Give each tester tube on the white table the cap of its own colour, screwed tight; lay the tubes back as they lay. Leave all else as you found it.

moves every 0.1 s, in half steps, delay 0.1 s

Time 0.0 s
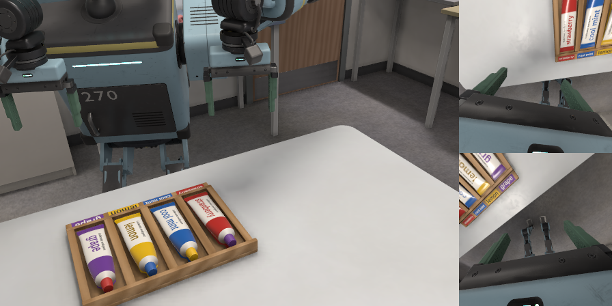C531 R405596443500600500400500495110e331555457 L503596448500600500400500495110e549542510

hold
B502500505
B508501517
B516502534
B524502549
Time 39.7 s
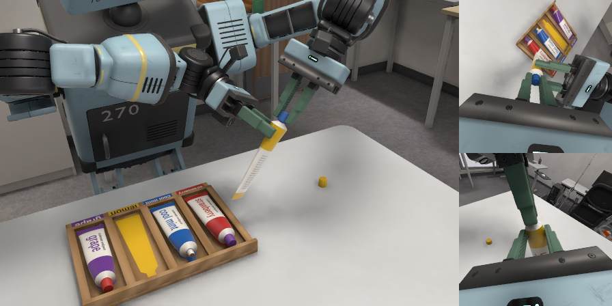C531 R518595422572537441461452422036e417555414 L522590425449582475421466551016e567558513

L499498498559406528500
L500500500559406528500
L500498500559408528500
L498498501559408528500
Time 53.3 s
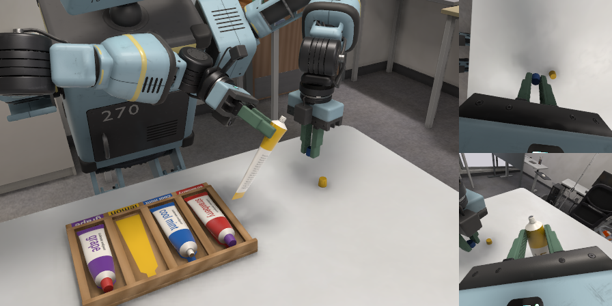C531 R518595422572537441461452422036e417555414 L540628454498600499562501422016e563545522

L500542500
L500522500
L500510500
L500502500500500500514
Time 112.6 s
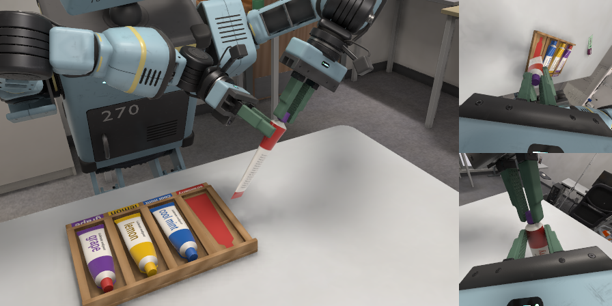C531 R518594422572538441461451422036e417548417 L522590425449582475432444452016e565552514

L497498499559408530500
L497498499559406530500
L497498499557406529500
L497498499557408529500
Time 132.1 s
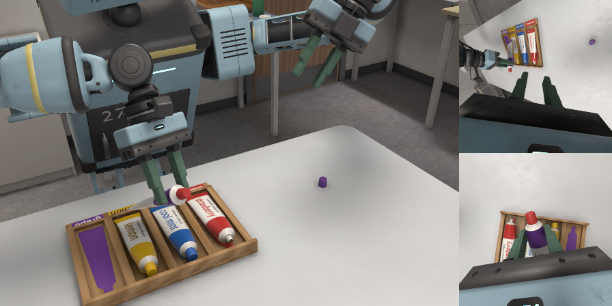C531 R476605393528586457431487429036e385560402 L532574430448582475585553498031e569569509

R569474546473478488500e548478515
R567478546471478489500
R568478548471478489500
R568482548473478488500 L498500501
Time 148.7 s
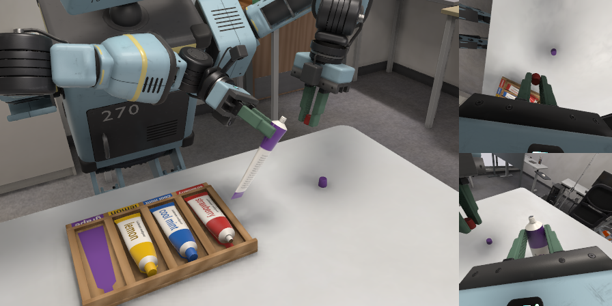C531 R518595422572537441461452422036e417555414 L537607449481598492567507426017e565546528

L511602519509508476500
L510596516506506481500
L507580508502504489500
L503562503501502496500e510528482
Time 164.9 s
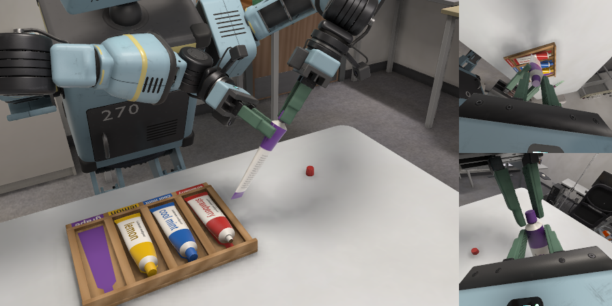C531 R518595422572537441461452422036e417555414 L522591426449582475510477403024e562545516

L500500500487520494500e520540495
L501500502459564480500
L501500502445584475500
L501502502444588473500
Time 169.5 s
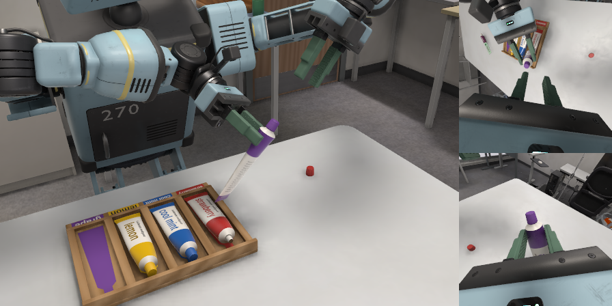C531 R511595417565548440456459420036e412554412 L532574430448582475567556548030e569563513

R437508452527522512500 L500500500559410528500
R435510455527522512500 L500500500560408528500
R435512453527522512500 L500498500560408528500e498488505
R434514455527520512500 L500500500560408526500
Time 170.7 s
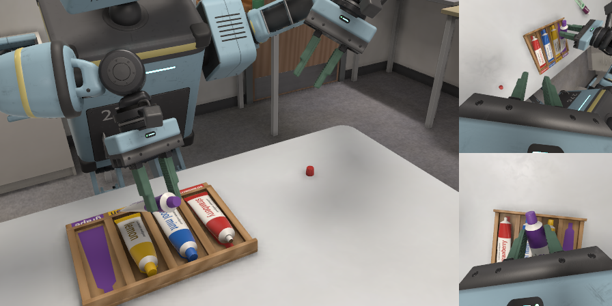C531 R468608389522591464426492433036e381561402 L532574430448582475415450514030e566552518

R437536471527522512500 L500500500559408528500
R438538473527520512500 L498498501559408528500
R438542475528520514500e473522497 L498498501560410528500
R438544475528522514500e478520497 L500500500560410528500e492486501
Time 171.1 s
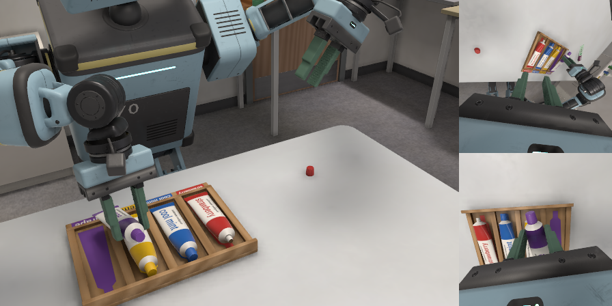C531 R455617383510598482417498444036e374566400 L532574431448582475444445438030e564547519

R441546476527522512500e480520498 L502500499558408526500
R456550484522516509500 L500502500558408526500e484472508
R473552490513510506500 L499498503558410526500
R488544496 L503508514543434515500e495484515
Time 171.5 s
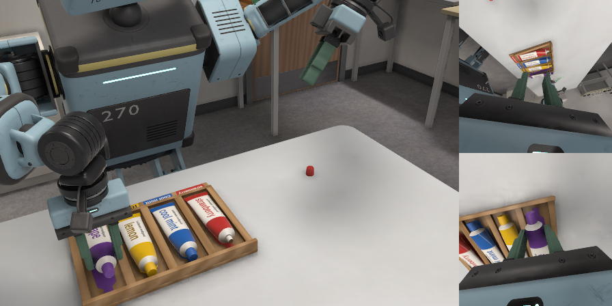C531 R444627378501600499410500456036e370571400 L532574430449582475509476403030e562543520

R496532499503502501500 L511526532525466498500e509506526
R501512502 L515540550516482484500e513508542
R501504502500500500516 L519550561515482478500
L512538547511488483500
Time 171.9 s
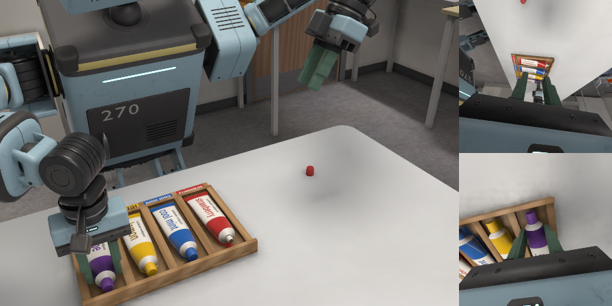C531 R443633378500600500410500457036e369574399 L534581438458588478535493407030e562541526

L505516520506496492500
hold
hold
hold
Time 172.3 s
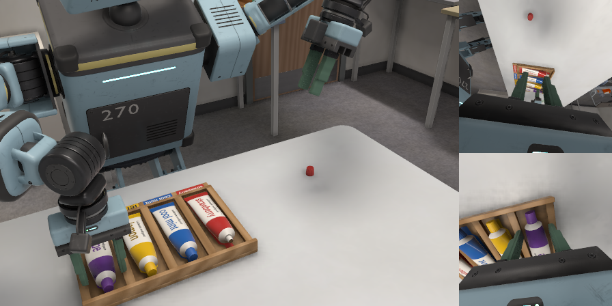C531 R443633378500600500410500457052e369574399 L536584442464591480539495408030e562541530

hold
R500480500 L507538521507492489500
R504462501 L513576538516482480500
R525450512 L515596542519480476500
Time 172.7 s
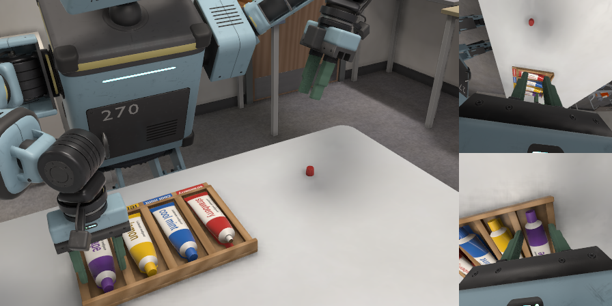C531 R443631378500600500410500457052e369574399 L537590445470594482542496409030e562541531

R551456525 L514600533519480476500
R574474536 L513604525517482477500
R589490541 L512606521517482477500e496498472
R594500545 L509604520515484478500
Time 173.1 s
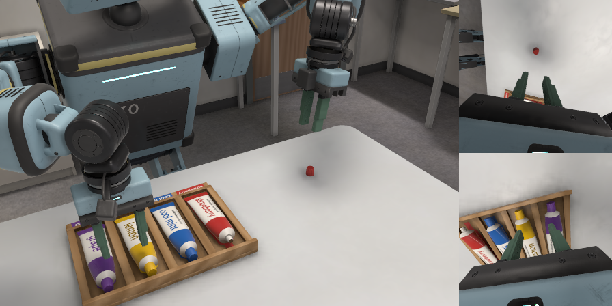C531 R455623384500600500410500457052e377570400 L539611452488599492554500416030e562540531

R594500545 L508598518512486481500
R594500545 L506574511509490488500
R594500545 L502548506504496494500
R592502546e590498528 L501526502
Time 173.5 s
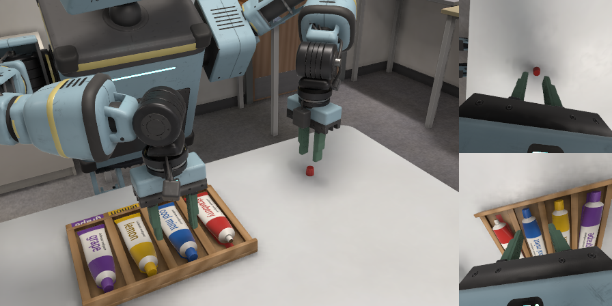C531 R475623393500600500410500457052e397570402 L541629455500600500561500421030e561540522

R585502542e583498530 L500510500
R561506529e562502525 L500502500
R535512515
R515510505
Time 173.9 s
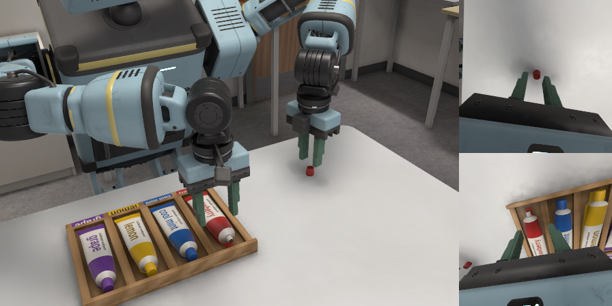C531 R491624401500600500410500457052e414570408 L541632456500600500561500421030e561541521

R507506502
hold
hold
hold
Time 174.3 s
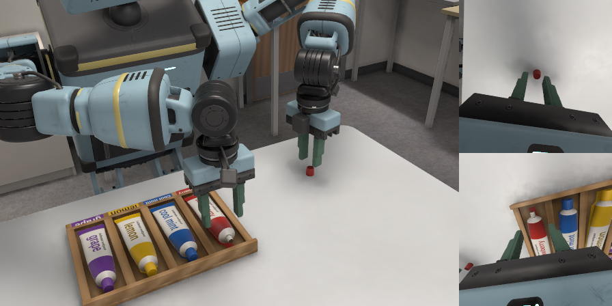C531 R492625402500600500410500457052e416571409 L541632456500600500561500421030e561541521

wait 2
R498516501 L503516497
R498534501500500500494 L504530494500498500494
R499542498 L502536495
R500534500 L499530496
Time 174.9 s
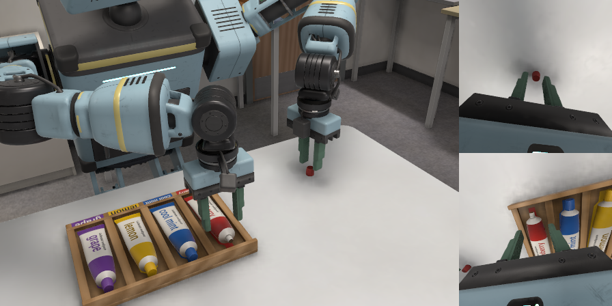C531 R492629402500600500410500457046e415572408 L541635455500600500561500421028e561542519

R500520500 L500518500
hold
hold
R500500500500500500484 L500500500500500500485
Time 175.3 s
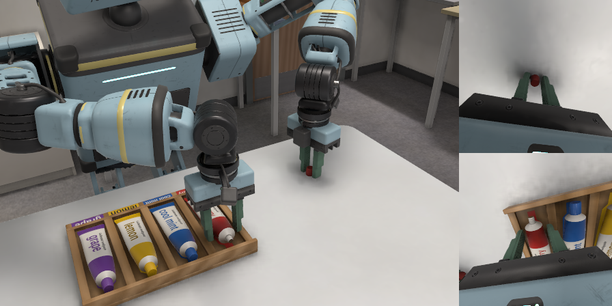C531 R492633401500600500410500457046e416575408 L541639455500600500562500421024e561543517

hold
hold
hold
hold
R500500500500500500493
R500500500500500500504
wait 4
R500480500
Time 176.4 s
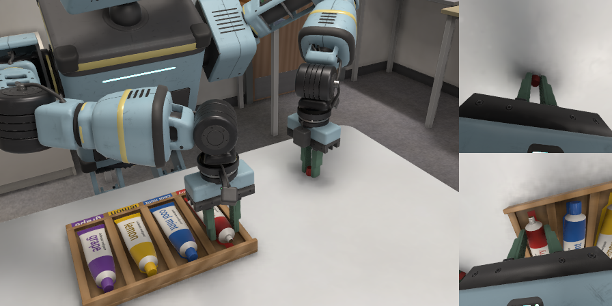C531 R492633401500600500410500457036e416575408 L541639455500600500562500421017e561543517

R503460501500498500500
R512442504490492497500
R522438507482484491500
R529440509475480490500
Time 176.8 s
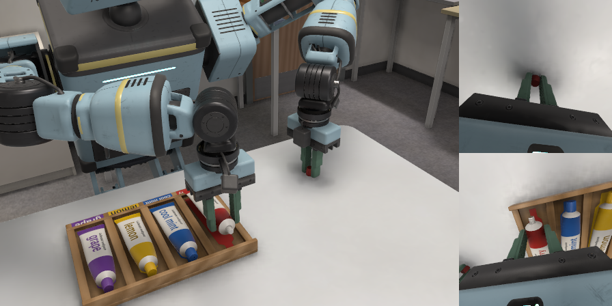C531 R493627402501600497411500455036e416571408 L541639455500600500562500421017e561543517

R531448510473480488500
R532452512473480488500
R530454513473478488500
R529458515473478488500
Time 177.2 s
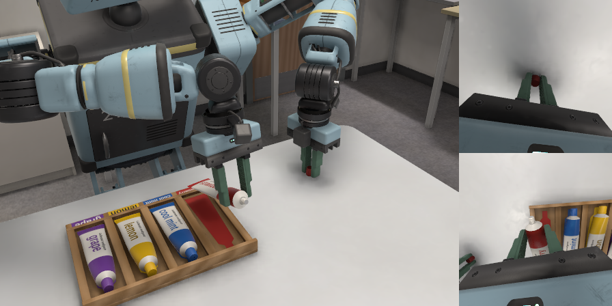C531 R500615404511597478418497443036e417563411 L541639455500600500562500421017e561543517

R529460515473478488500 L498496501
R527462516473478488500 L498478501
R527466518473478488500 L499456498
R524468521473480488500e501468515 L498426494498498507500
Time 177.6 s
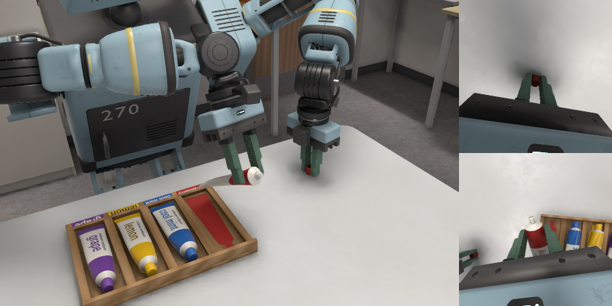C531 R506607407525589462428490431036e417557413 L541637455500600500562500421017e561542518

R524470521473480488500 L492404490495496515500
R522472522471478489500 L490392484493494522500
R521478522471478489500 L488392479492492526500
R519480523473478488500 L487392475491490529500
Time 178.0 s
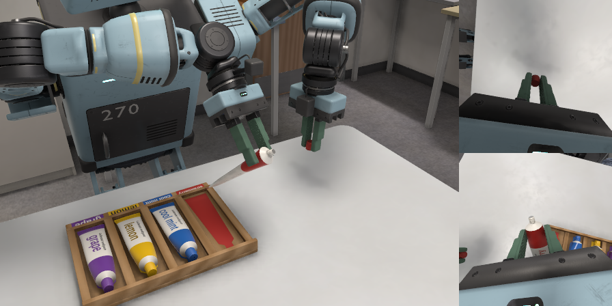C531 R511600411539577449438480424036e417551416 L540618453491600496564503423017e561539526

R516482522473478490500 L484392474491490529500e504502518
R516484522473478488500 L484394467490488531500
R515484524473478488500 L483398457490488531500
R512490523473478488500 L477408440488488534500
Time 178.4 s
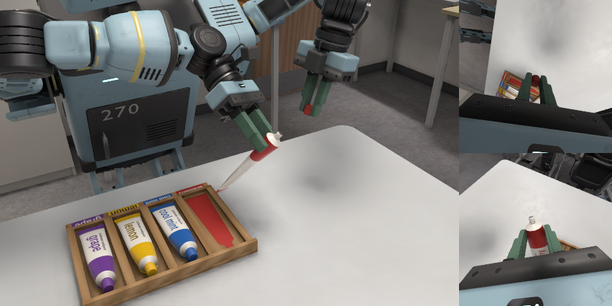C531 R515596416554561442449469420036e417548417 L537595446471595488568512428017e561539530

R510490522471480489500 L470426426488490534500e501512453
R509494520473482490500 L466464427490490527500e507528449
R509494520478484491500 L464502439492492520500e510532456
R505496515487488494500 L467524461496496512500e508526470
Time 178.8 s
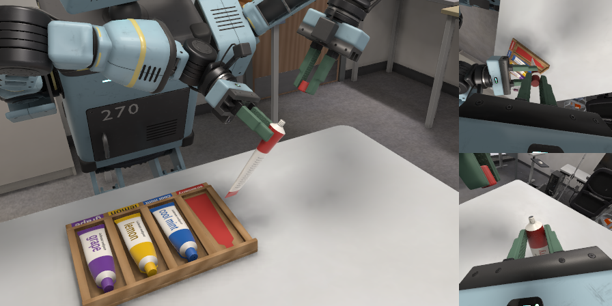C531 R517595421567544440458456421036e417547418 L531580432452585478570522432017e561541521

R502496506493494498500 L474528480
L485522493
R500498500 L493512498
hold
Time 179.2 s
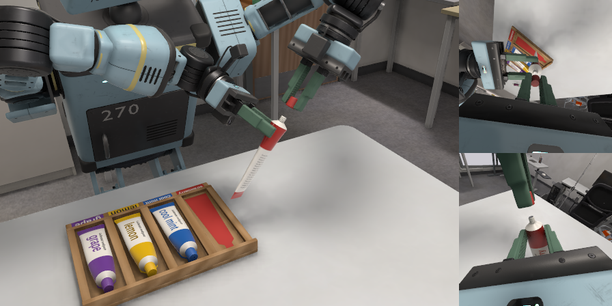C531 R518594422571538441461452422036e417547418 L526585427448582475570524433017e562544517

R501498502499500498500
hold
hold
hold
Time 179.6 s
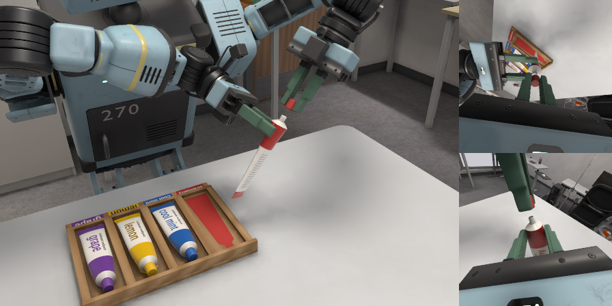C531 R518594423572537441461452422036e417547418 L525585427448582476570524433017e562545517

L496508499
L491514499
L490514497500498500500
L492510496
L495510498
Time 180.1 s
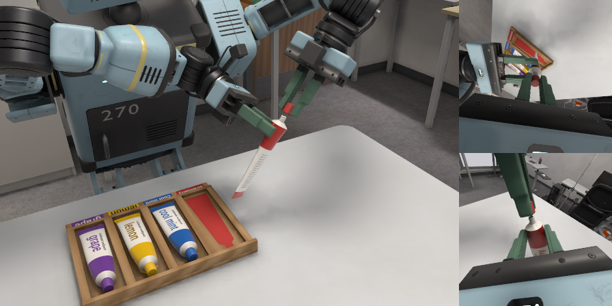C531 R518594423572537441461452422036e417547418 L524588426448582475570524433017e562545516

L495510498
L495508498
L493510498
L495508498
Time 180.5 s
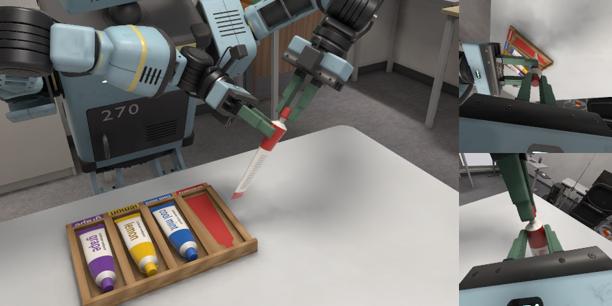C531 R518594422571538441461452422036e417547418 L523589426448582475571524433017e562545516

hold
hold
L500502500475538488500
L500502500450576477500
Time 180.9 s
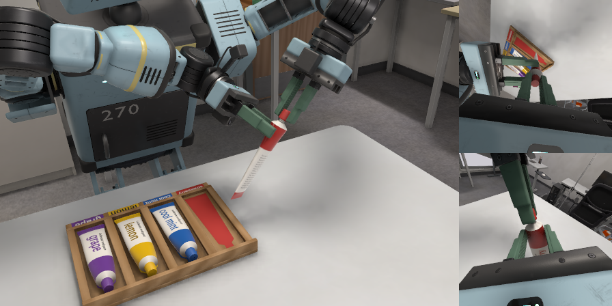C531 R518594422572538441461452422036e417547418 L522590426448582475570525433017e562545516

L500504500440590472500
R500498500 L500504500439592471500
L500504500439594471500
L498504501439594471500
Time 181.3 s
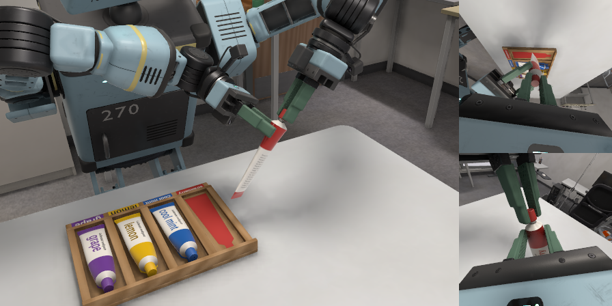C531 R518594423572537441461451422036e417547418 L523590426448582475519482403017e565550515

L500504500440592472500e513534493
L500502500441594472500
L501504502440594472500
L499504503439594471500
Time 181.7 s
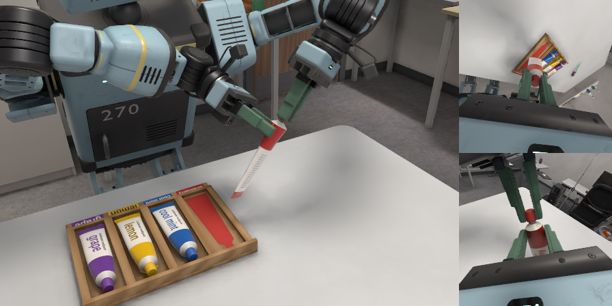C531 R518594423572538441462451422036e417547418 L522590425448582475451447430017e567556514

L499504503439594471500
L501504502441594472500e506526494
L501504502441592472500
L503506501441592470500
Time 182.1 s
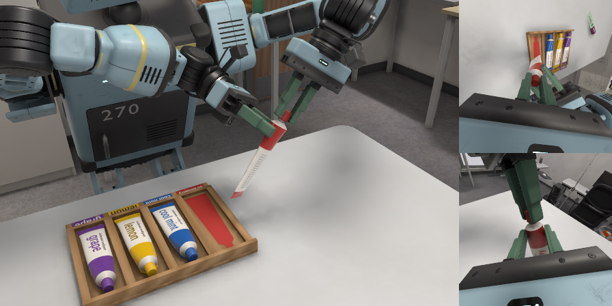C531 R518594423572538441462451422036e417547418 L522590425448581475415447504017e568561513

L501506504441594470500
L501506504441594470500e506530492
L503506503441594470500
L505506502441594470500
